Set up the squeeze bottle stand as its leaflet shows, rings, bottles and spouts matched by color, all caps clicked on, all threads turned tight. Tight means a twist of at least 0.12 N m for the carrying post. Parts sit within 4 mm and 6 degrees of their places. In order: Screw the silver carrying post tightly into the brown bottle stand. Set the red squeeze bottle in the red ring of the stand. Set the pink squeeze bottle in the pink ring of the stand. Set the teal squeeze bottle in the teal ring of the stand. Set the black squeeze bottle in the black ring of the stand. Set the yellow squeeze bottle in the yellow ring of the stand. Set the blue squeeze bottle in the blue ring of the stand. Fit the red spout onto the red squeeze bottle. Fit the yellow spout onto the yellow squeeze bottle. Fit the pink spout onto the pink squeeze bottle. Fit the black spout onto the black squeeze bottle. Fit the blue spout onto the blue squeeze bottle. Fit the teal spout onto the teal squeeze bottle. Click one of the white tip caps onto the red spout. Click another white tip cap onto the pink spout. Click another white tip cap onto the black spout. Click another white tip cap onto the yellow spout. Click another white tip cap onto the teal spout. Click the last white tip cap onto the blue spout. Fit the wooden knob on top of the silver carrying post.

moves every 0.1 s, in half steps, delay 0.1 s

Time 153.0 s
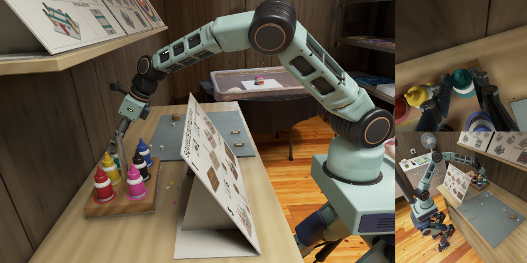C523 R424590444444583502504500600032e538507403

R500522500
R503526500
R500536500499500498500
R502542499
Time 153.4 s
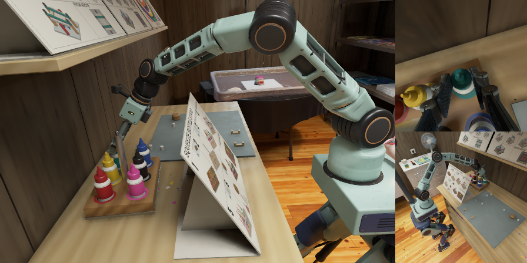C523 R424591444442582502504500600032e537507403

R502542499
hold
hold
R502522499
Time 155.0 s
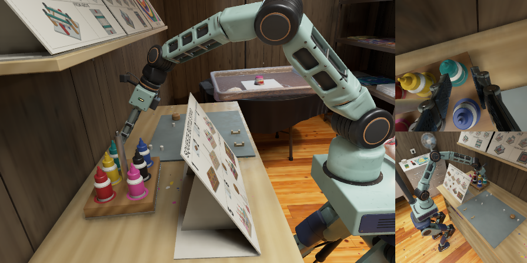C523 R433584453446584497499502600030e542503407

R535528591494490495500
R543536585e493510550
R555538577501498502500e506498535
R566540565505502504500e519486526
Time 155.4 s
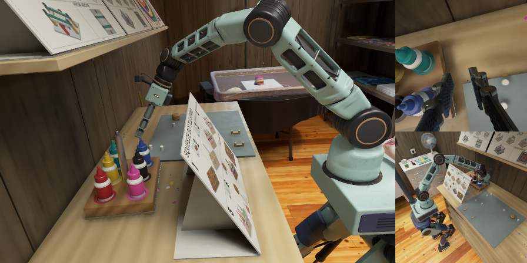C523 R442591472449586492493506600030e539505421

R569540559505504506500e526482521
R561534545505504506500
R550526533505504504500
R534518522504504502500
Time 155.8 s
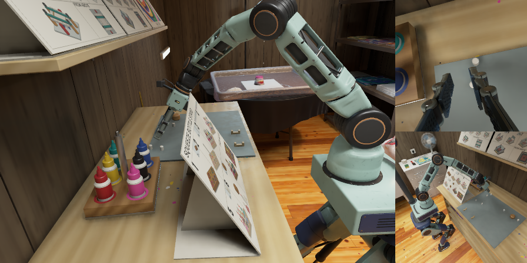C523 R455599483445583496495502600030e544502426

R518512514
R506506505
R503502500500502500500
hold
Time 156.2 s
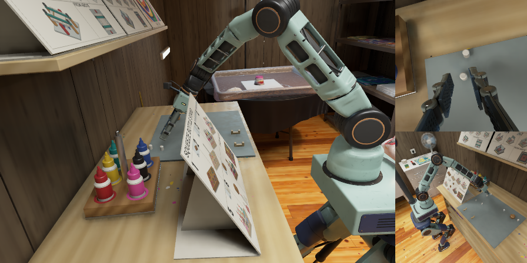C523 R459601486444583497497501600030e546501428

hold
R496512501
R490528500502498499500
R486544501
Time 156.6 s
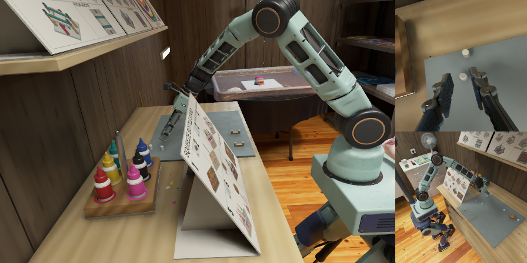C523 R458603486444583498497501600030e546501428

R486550501501500502500
R488538501
R493524500
R497512500
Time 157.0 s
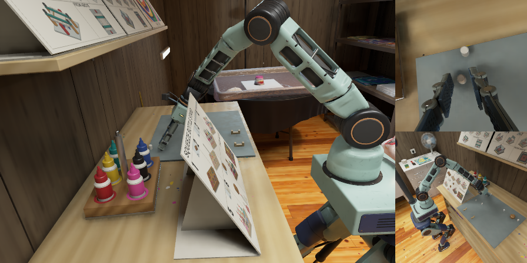C523 R456612486444583498497500600030e542505430

hold
hold
R500498500500500500480
hold
hold
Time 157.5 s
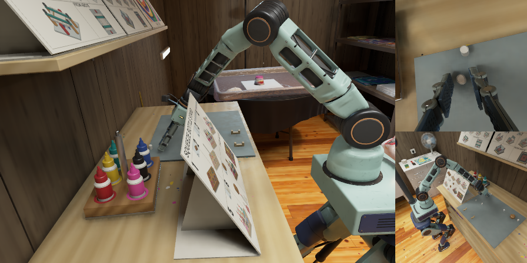C523 R455613486444583498497500600029e541506431

hold
hold
hold
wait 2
R498488494
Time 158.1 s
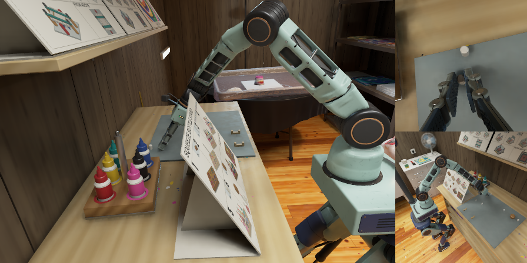C523 R455613486444583498497500600013e541506431

R496472488499500498500
R499448478498498497500
R499428468496494495500
R506412461494490492500e523476468
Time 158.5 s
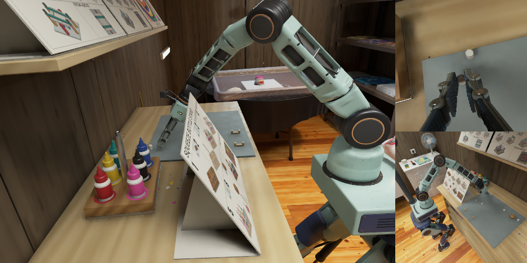C523 R455607483444583497496501600013e543503428

R508408454492488489500
R509406448492488489500
R510408443490488490500
R503420430491492492500
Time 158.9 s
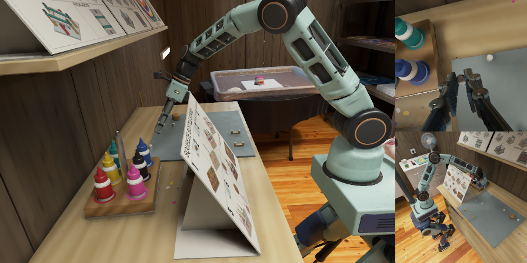C523 R457587474451586489489506599013e549498422

R496436418495496494500
R487454405500500497500
R479468398
R475480399501504502500e524486452
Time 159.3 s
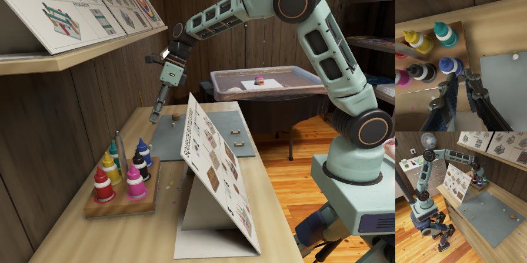C523 R456572456455588485486509599013e556493415

R471486397502504503500
R468490397504504505500
R465496399505506506500
R457502402505506506500
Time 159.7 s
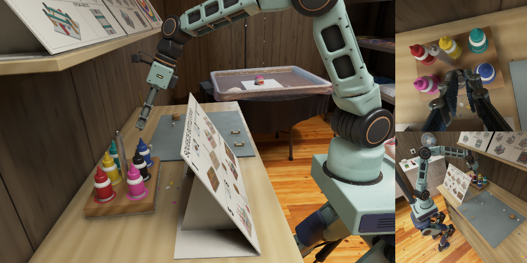C523 R450568434453587489489507599013e561490405

R451508407503506508500
R439520421503506508500
R433528433504506509500
R437528449503504508500e461534457
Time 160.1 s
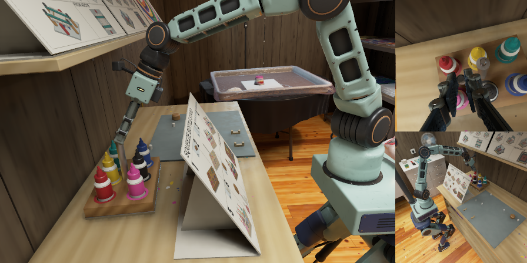C523 R441570415449586493493504600013e558493396

R448524464503504508500e465532466
R464516479
R478510487501502504500
R491504494
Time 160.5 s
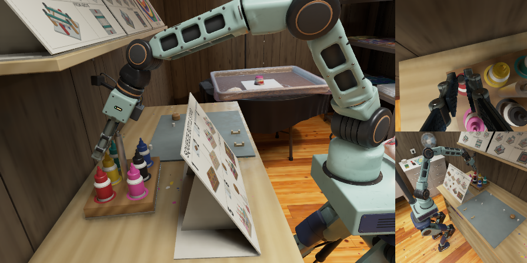C523 R428576405445583498497500600013e551500389

hold
hold
hold
R501508502500500500490
R504518502
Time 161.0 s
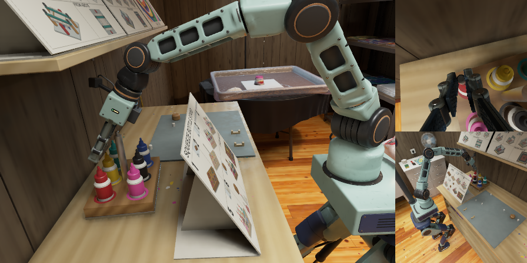C523 R426576404444583498497500600013e550500388

R503524500
R501522502
R500520500
R500518500
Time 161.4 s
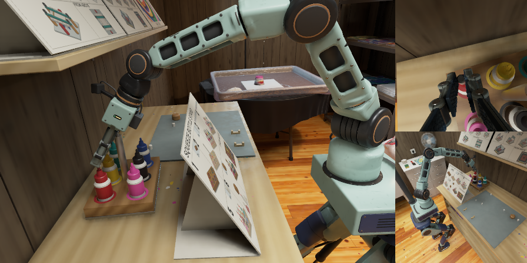C523 R427581404443582498497500600013e550501388

R500520500502500499500
R501524502
R503532500
R502538499
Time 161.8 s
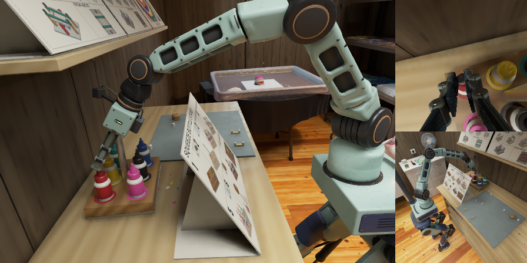C523 R427583404443582499497500600013e549501388

R500538500
hold
hold
R502518499
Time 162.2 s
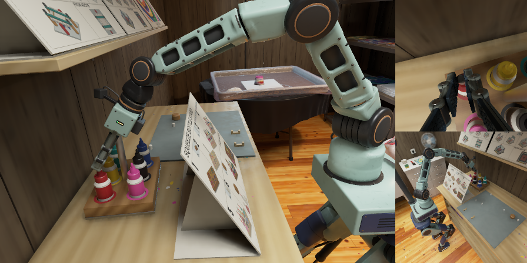C523 R427583404441581498497500600013e549501389

R502502499500500493510
R500498500501500494508
hold
R500498500500500500500
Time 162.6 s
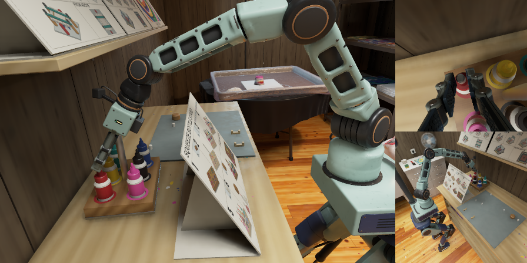C523 R427583404444583499497500600021e549501388

R501498502
R507490502
R517478502
R538464514499500496500
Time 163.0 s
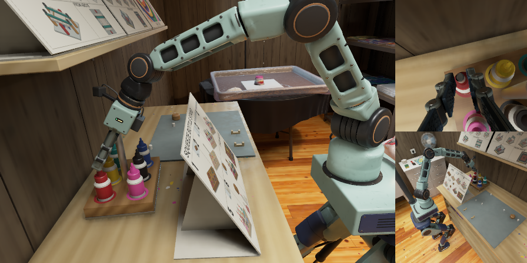C523 R428582404444583499497500600021e550500389

R559456529497502490500
R570460547494500485500e538470524
R572468563494498482509
R567480580493498480500
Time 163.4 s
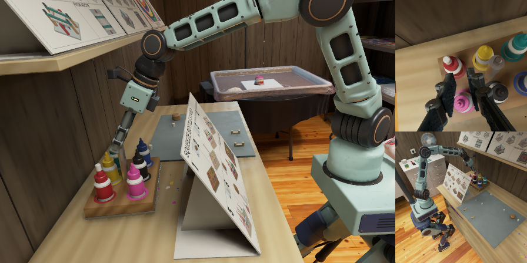C523 R441573412450587496497503600021e558494392

R561490592492498483500
R552500596492496486500
R547504600492496489500
R544508602493496490500
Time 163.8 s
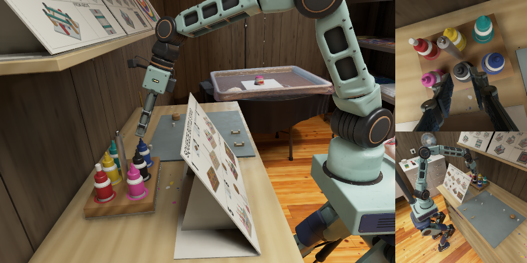C523 R454571432460591490496509600030e560491402

R543510601493496490500
R543512601494496492500e471514539
R544514599495498494500
R547520597495498494500
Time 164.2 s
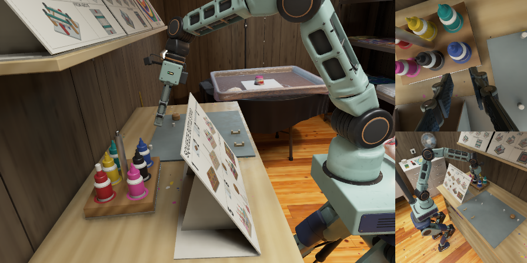C523 R463573455466593484493514599030e556493412

R551528592498498494500
R556544575504500499500
R563558558510502503500
R567568540514504505500
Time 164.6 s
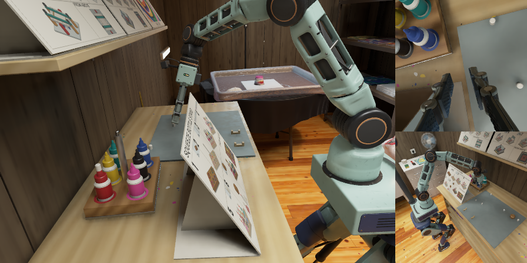C523 R475581473468593484493514599030e553495420

R565572524516504505500
R560566513516504505500
R548554507514504505500e523488488
R531536504510504503500e513494490
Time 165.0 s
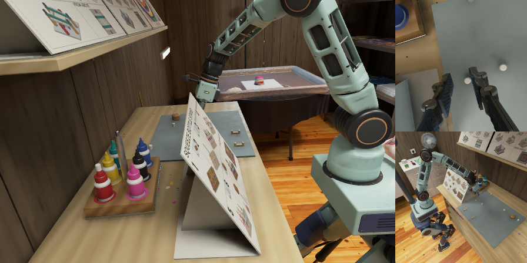C523 R488596478463593495495504600030e561490420

R518522501
R508510501503502498500
R503502500502500499500
hold
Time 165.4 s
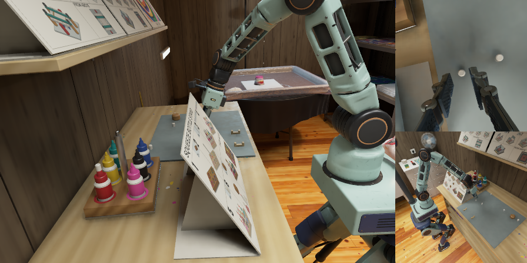C523 R492600479463593499497500600030e563490419

hold
R496516501
R492532499
R490546500
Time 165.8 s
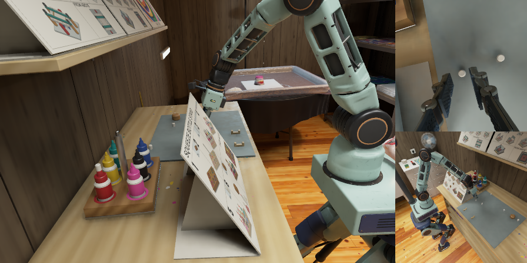C523 R491602478463593499497500600030e562490419

R490552500
R493544500
R494528499
R497512500
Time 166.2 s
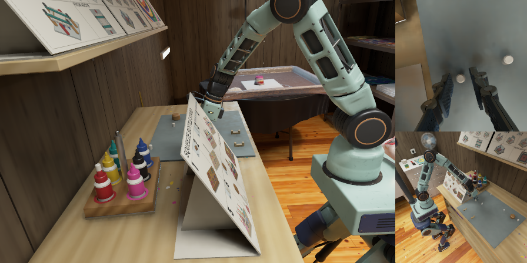C523 R489612478463593499497500600030e556493422

hold
hold
R500498500500502500480
hold
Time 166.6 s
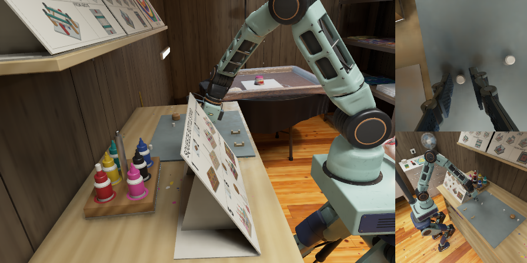C523 R489613478463593499497500600030e555494422

hold
hold
hold
hold
R500500500500500500496
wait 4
R498488497
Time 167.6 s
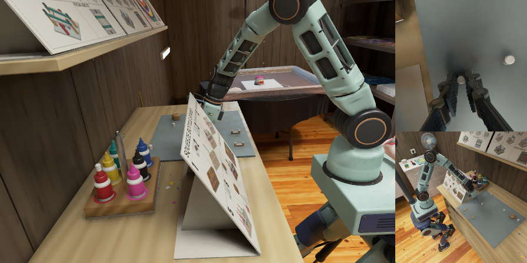C523 R489613478463593499498500600014e555494422

R494474495498500501500
R488450497494502499500
R479428498489504496500
R469412498487506492500e494502489
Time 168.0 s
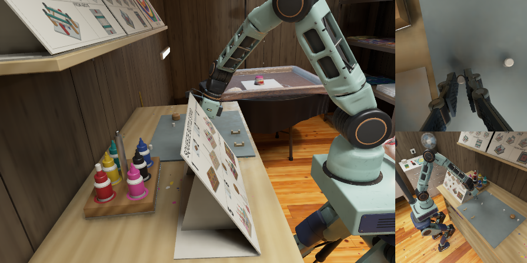C523 R488607478463593498498502600014e557493421

R461408494483508490500e484508492
R456412485483512490500e479512498
R454418475484514492500
R451434451490514493500
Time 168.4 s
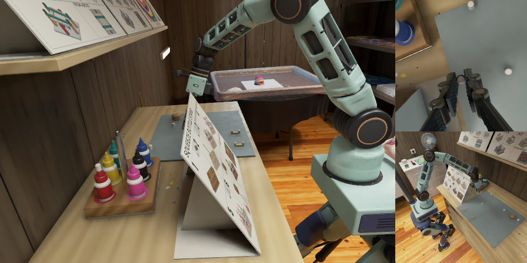C523 R480587476469594489505513599014e555494419

R451454431496516495500
R454472415502520499500
R458484407506520501500
R461492404508520501500e519492438
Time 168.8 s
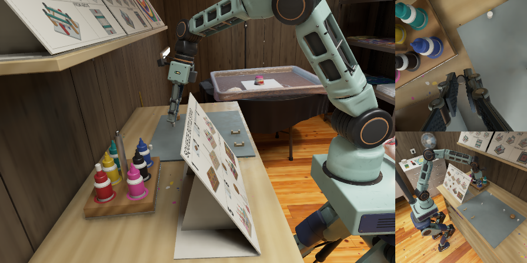C523 R470576462471595490519516597014e555493412

R463496403508520501500e515498436
R464498402508520501500
R464500405510520503500
R463502403510520503500
